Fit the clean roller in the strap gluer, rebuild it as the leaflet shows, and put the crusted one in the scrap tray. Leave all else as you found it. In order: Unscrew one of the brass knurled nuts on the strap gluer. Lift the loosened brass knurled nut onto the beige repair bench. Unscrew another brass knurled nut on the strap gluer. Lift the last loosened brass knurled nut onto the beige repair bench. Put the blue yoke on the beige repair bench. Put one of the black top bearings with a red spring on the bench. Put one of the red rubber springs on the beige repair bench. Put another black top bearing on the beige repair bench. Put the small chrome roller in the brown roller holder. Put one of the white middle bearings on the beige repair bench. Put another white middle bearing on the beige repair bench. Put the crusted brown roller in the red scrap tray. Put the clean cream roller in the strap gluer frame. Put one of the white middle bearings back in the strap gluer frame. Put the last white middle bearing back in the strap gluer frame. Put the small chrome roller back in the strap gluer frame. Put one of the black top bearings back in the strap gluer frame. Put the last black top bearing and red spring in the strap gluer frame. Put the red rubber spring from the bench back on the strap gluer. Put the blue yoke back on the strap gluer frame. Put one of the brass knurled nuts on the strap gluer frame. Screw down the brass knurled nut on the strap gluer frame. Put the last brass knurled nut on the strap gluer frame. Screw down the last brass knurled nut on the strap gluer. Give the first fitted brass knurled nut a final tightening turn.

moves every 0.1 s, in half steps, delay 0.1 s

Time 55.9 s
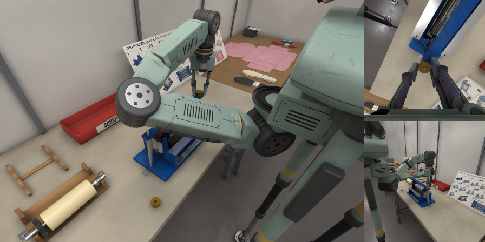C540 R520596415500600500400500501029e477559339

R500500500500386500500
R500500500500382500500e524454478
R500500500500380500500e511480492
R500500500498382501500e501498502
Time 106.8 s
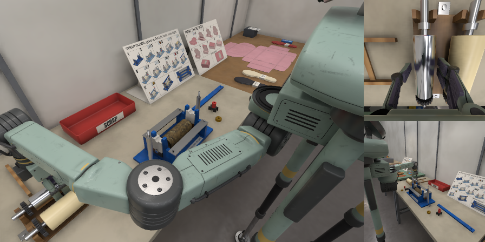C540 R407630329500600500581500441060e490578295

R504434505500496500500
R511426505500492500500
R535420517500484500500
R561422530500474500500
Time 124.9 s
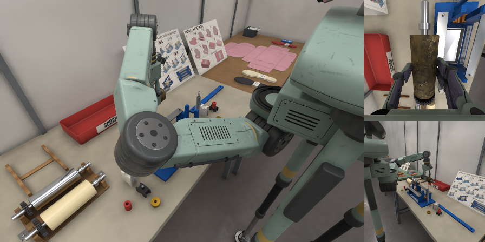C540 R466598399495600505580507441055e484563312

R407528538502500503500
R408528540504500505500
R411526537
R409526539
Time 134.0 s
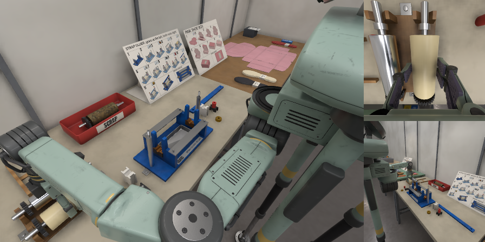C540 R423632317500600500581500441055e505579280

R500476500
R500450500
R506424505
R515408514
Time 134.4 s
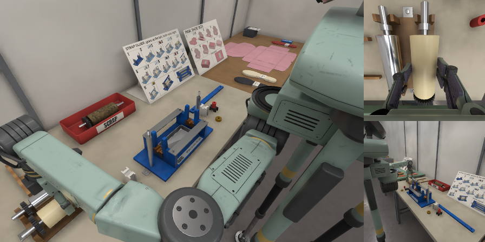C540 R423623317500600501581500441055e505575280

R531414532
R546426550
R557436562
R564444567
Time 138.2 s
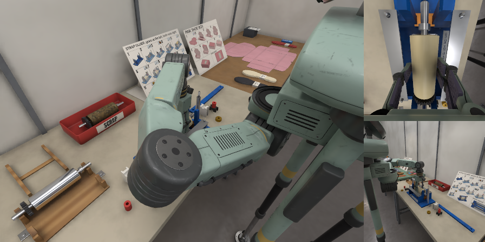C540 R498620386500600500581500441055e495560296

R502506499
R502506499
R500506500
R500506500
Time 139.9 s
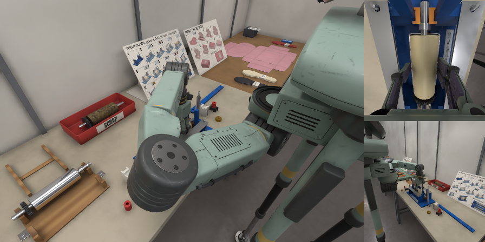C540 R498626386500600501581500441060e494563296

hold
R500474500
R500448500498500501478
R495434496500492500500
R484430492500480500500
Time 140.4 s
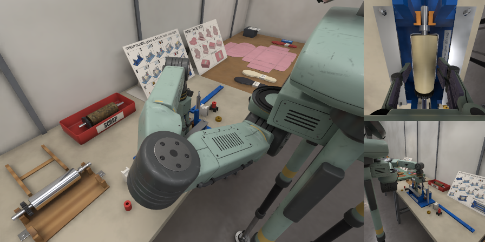C540 R498619386500600500581500442056e496559295

R455434476500460500500
R425444461500440500500e543464474
R401458448499426498500e527494473
R394474443499422498500e515512477
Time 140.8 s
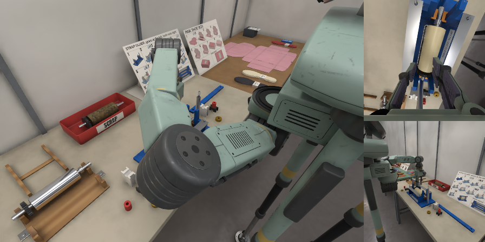C540 R486605380500600500596500473038e502554290

R393490432500418500500e524504475
R402504420498414501500
R425524406498416501500
R448542397498420504500
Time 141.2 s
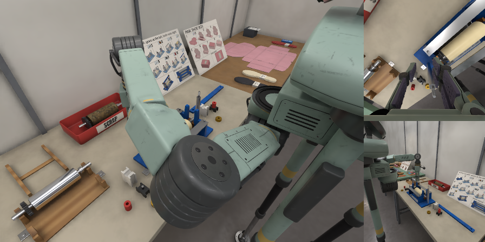C540 R464604364501600501594499535038e509554284

R473554401500430503500
R492560414498442501500
R501556443498460501500
R503544470498474501500
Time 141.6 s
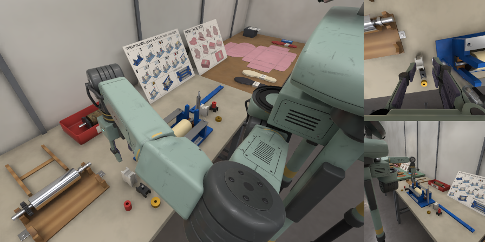C540 R459616344500600500566499575038e520558276

R504526485498486501500
R503510493500494500500
hold
hold
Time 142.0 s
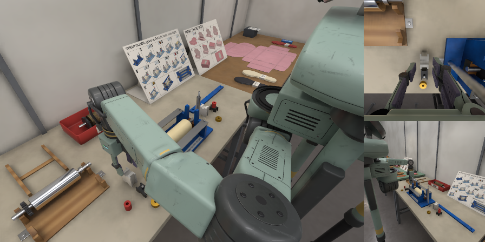C540 R460621341500600500559500581038e521559274

hold
R498516501
R498534501
R501540502
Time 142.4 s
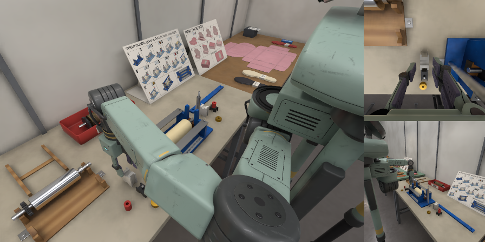C540 R460625341500600500559500581038e520560274

R500532500
R500520500
R500508500
hold
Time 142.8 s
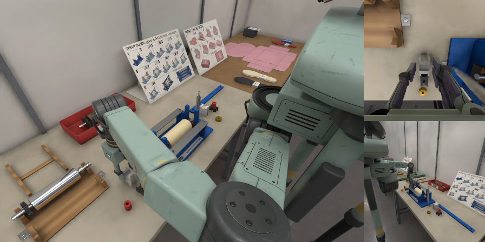C540 R460629341500600500559500581038e520562274

R500500500500500500478
R500500500
hold
hold
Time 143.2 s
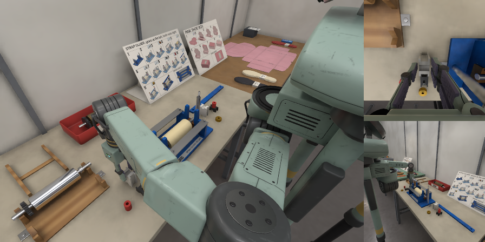C540 R460629341500600500559500581024e520562274

hold
hold
hold
R500500500500500500490
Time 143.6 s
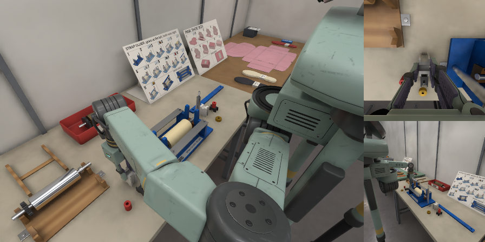C540 R460629341500600500559500581024e520562274

hold
hold
hold
hold
R500476500
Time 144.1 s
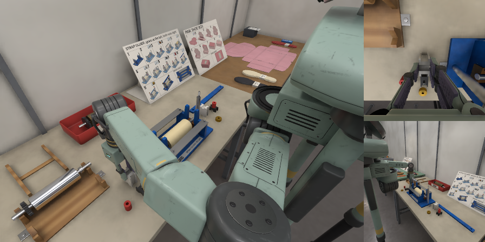C540 R460629341500600500559500581023e520562274

R501448502
R504416502
R505394504e510462510
R511386509e499482508
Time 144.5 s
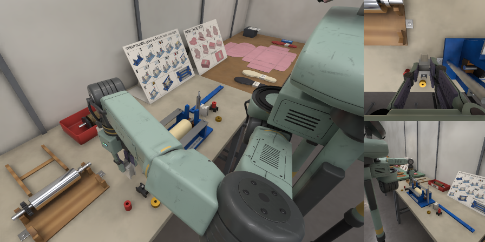C540 R461612342500600500559500581023e522556275

R517384517e495478514
R527388527e489474518
R537394537e478484521
R546412550e470490524
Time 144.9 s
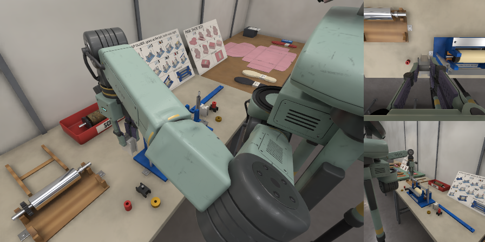C540 R466588347500600500559500581023e520551278

R556434560e460498527
R560476565e466500522
R560516565
R546552550
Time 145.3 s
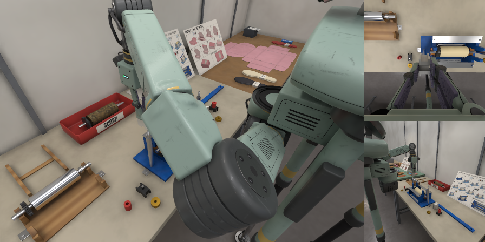C540 R479581361500600500559501581023e514550283

R530572535
R517568520
R506550508
R502528503
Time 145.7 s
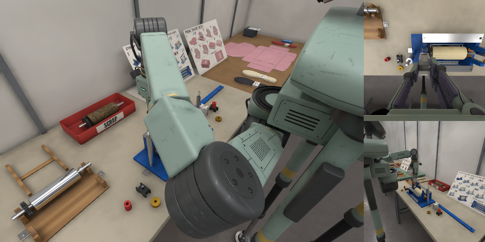C540 R483595366500600500559500581023e511554283

hold
hold
R500500500
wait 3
R500504500
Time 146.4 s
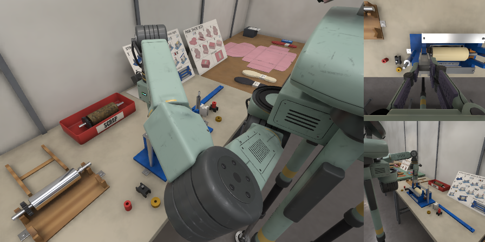C540 R483596366500600500559500581023e511555282

R500510500
R500512500
R500510500
R500500500
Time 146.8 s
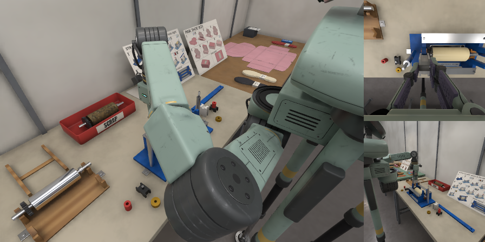C540 R483597366500600500559500581023e511555282

hold
hold
hold
hold
hold
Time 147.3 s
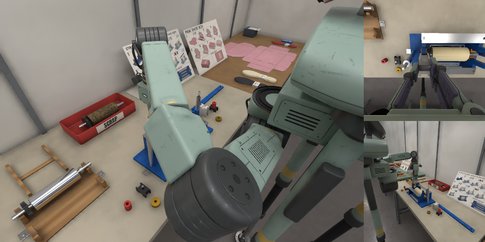C540 R483597366500600500559500581023e511555282

R500498500
R500496500
R500494500
hold
hold
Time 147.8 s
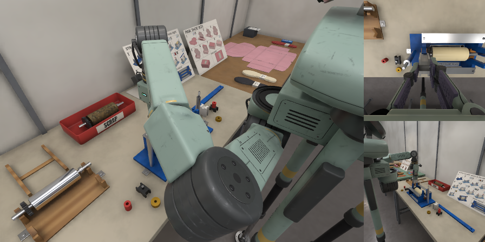C540 R483596366500600500559500581023e511555282

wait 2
R499500498
R499504498
R499508498
R500512500
R500510500
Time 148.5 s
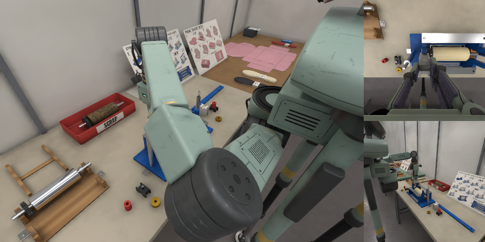C540 R483597366500600500559500581023e511556282

hold
hold
R500514500
R500528500
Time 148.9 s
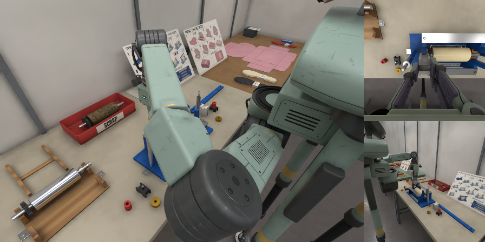C540 R483600366500600500559500581023e511556282

R500536500
R500538500
R500538500
R500536500
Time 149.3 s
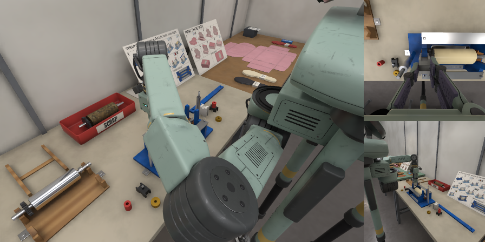C540 R483608366500600500559500581023e510560281

R500534500
R500530500
R500518500
R500506500
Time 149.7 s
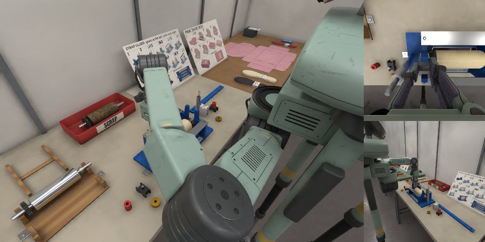C540 R483614366500600500559500581023e510563280

hold
hold
R500500500500500500515
R500500500500500500506
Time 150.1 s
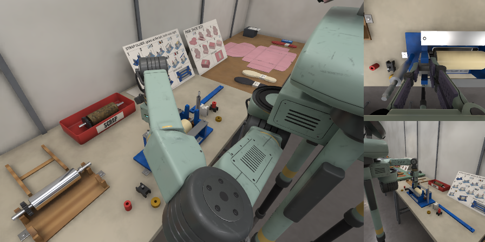C540 R483614366500600500559500581024e510563280

hold
hold
hold
hold
R500476500
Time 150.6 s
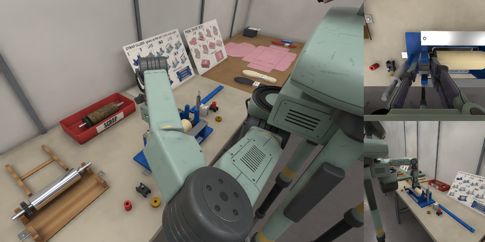C540 R483614366500600500559500581030e510563280

R500448500
R500430500
R502424503498500501508
R509424519
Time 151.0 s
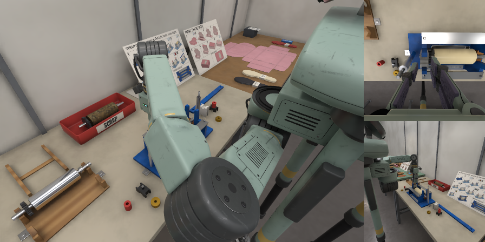C540 R483600366500600500559500581030e511556282

R519434540e479464535
R531458574e445482557
R540480602e434474580
R547498619e433470598
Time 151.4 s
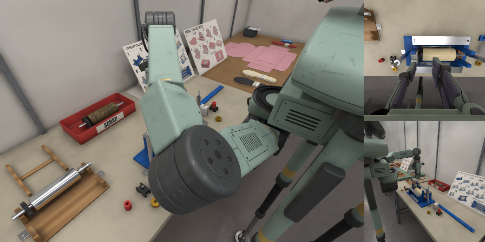C540 R490590381500600500559501581038e502549294

R547510619e430484608
R550522620e423510615
R555534616e431518619
R561546609e440526622
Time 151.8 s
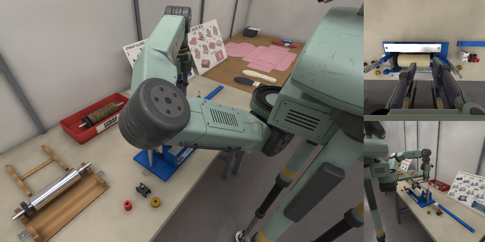C540 R501594407500600499559501581038e486549320

R566554598e457520615
R573566588e463532613
R578572577e471536607
R579574564e484528598
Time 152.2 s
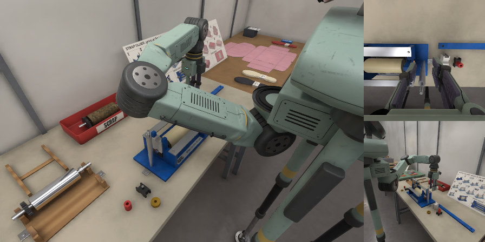C540 R516608427500600499559501581038e478554346

R573570553
R556554536
R538540522
R520524510
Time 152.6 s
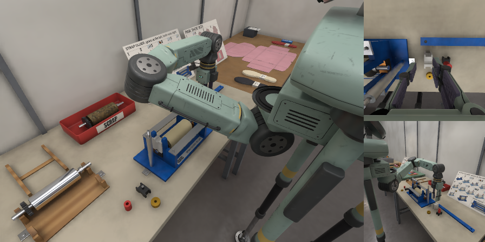C540 R529620435499600499559501581038e478556361

R505510504
hold
R500500500
hold
hold
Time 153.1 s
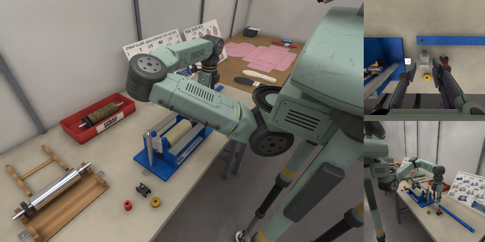C540 R530621436500600500559500581038e478557362

R500518500
R500534500
R500538500
R500532500
